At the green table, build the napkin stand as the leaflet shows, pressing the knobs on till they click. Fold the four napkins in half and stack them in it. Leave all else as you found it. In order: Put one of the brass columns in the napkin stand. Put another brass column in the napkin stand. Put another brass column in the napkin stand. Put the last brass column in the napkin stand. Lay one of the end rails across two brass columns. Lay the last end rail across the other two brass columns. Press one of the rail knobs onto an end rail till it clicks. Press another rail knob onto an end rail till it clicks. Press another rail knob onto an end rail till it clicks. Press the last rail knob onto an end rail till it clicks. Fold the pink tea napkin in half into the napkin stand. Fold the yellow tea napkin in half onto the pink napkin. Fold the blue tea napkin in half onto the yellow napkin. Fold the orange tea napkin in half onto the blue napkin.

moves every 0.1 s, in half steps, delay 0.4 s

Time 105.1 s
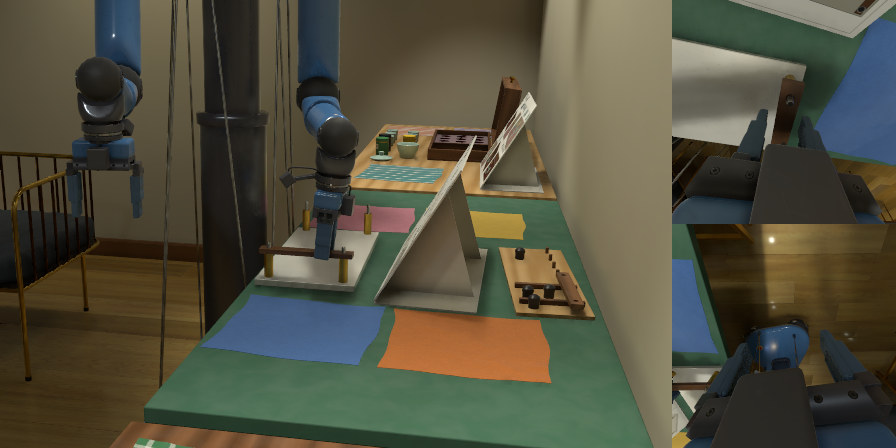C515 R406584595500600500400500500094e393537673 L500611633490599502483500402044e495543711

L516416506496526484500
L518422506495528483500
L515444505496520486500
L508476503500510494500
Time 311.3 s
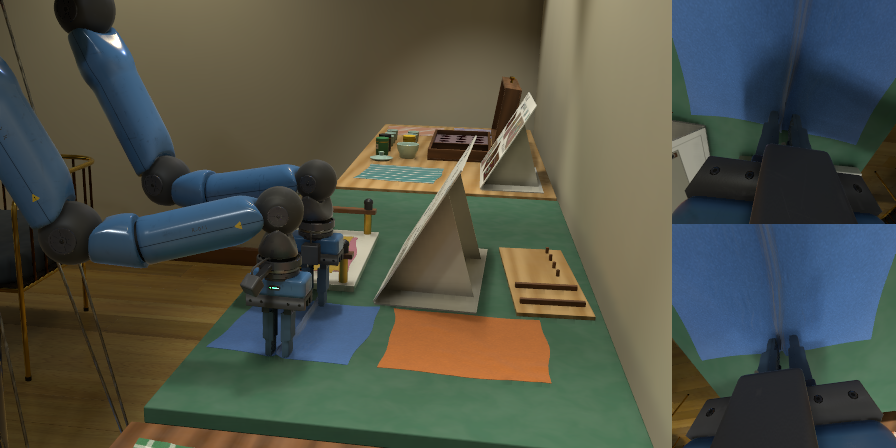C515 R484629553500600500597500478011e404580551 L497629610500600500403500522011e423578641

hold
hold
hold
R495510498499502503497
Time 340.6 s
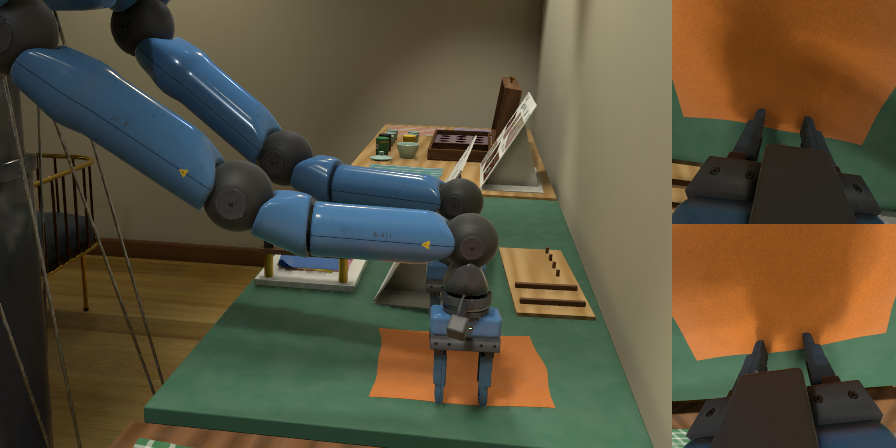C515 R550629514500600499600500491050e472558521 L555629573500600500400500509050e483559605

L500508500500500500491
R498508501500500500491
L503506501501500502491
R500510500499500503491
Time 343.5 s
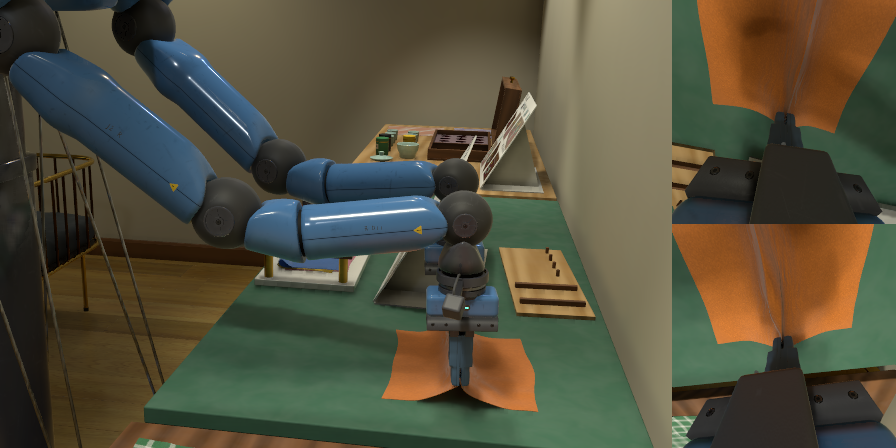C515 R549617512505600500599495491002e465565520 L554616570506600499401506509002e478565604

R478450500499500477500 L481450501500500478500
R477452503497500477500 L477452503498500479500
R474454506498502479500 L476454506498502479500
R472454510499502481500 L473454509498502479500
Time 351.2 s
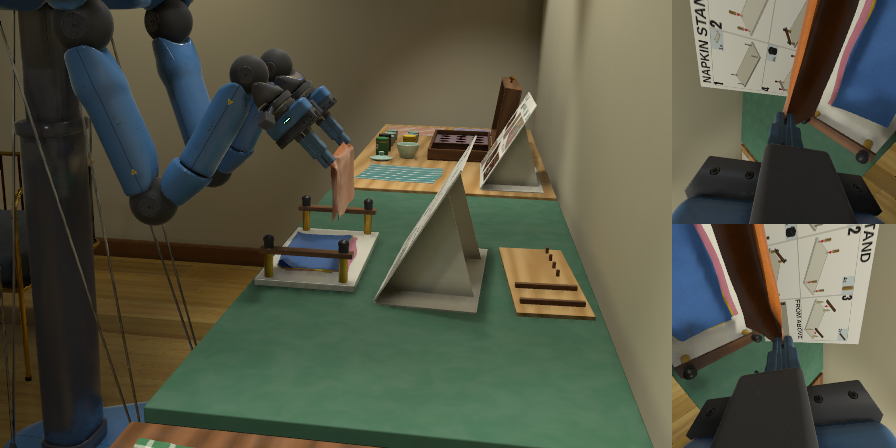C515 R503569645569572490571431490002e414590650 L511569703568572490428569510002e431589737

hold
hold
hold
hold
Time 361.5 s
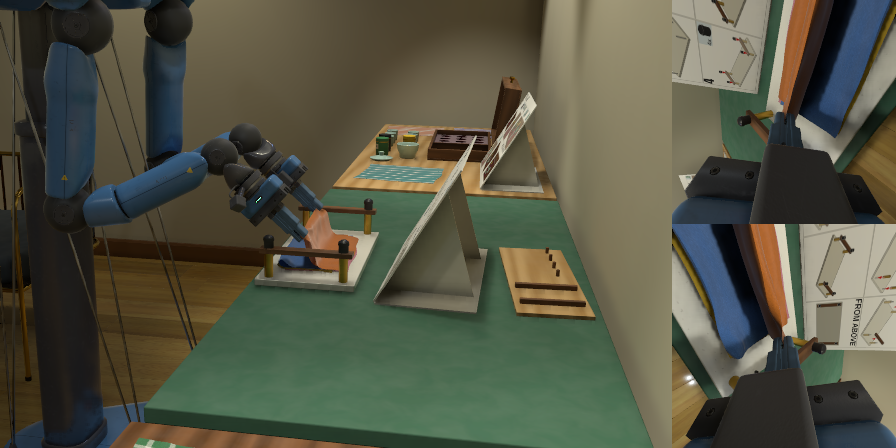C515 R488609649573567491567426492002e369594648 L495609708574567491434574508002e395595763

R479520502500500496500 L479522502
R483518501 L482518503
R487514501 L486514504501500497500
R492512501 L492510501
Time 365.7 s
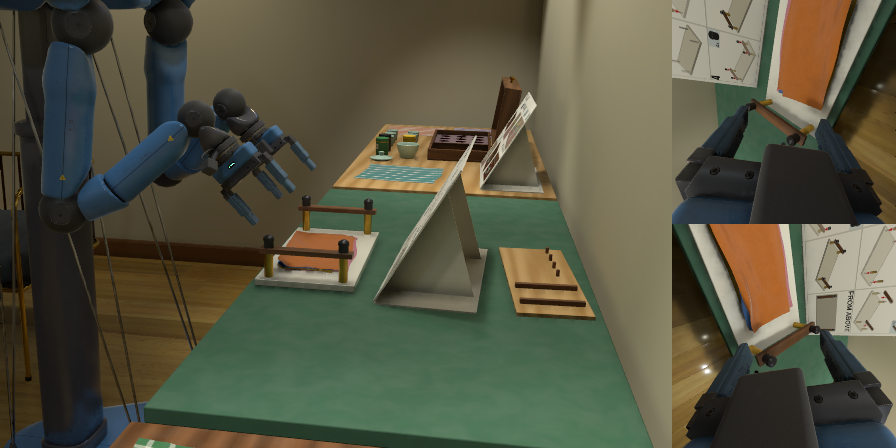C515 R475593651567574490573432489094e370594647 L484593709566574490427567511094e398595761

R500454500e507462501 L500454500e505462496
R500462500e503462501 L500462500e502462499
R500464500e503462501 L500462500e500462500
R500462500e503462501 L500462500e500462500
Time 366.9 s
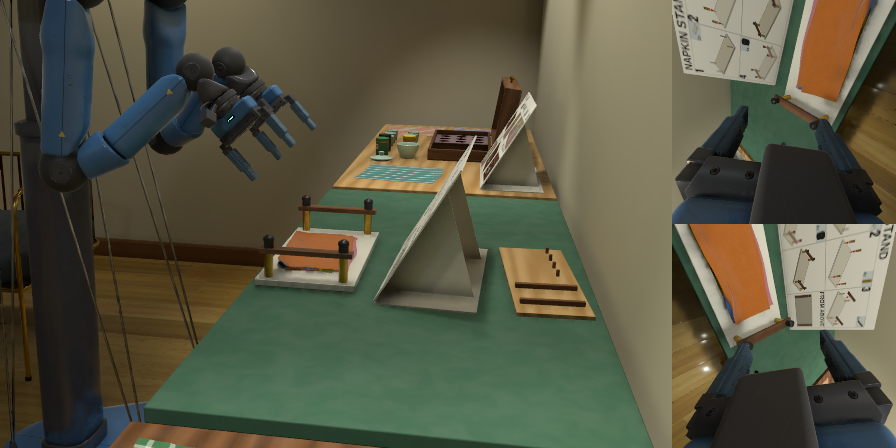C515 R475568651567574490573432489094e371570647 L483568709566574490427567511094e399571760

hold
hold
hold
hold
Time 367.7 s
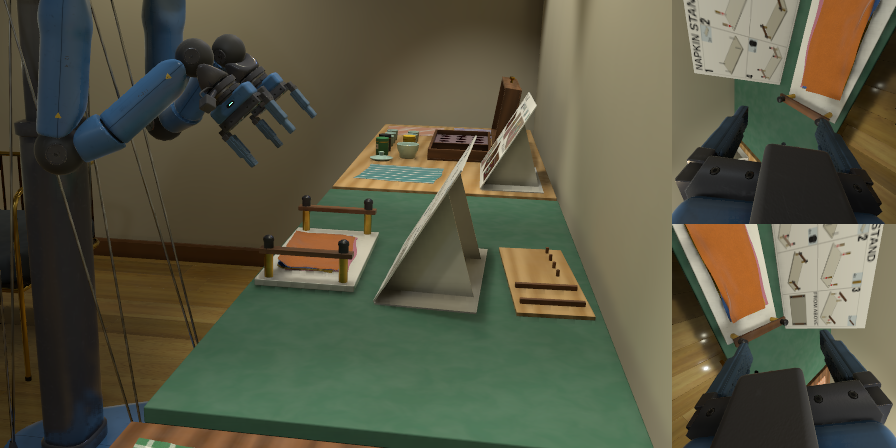C515 R475563651567574490573432489094e370565647 L484563709566574490427567511094e398565761

hold
hold
hold
hold
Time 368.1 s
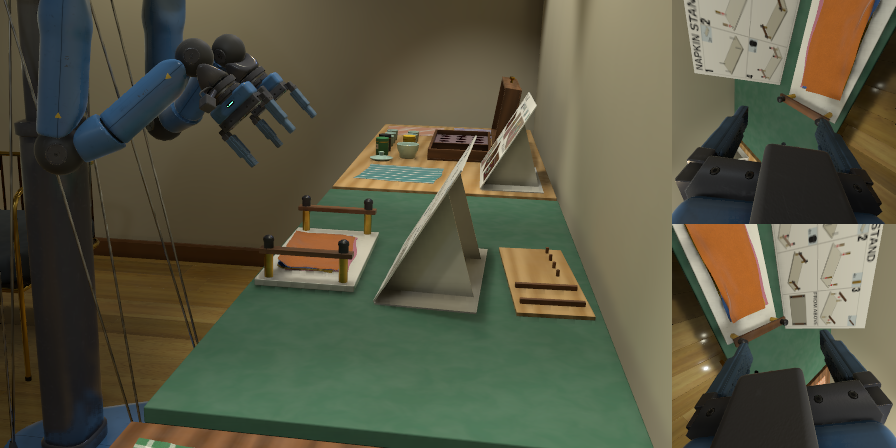C515 R474563651567574490573432489094e370565647 L483563709566574490427567511094e398565761

hold
hold
hold
hold
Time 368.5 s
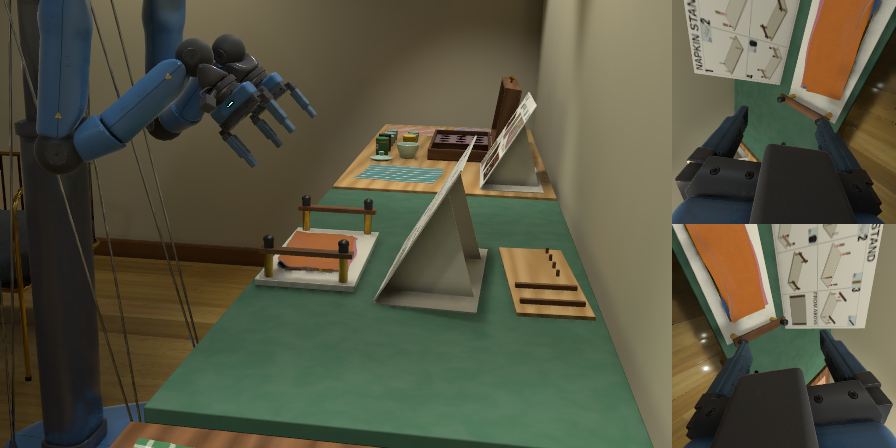C515 R475563651567574490573432489094e370565647 L484563709566574490427567511094e398565761

done
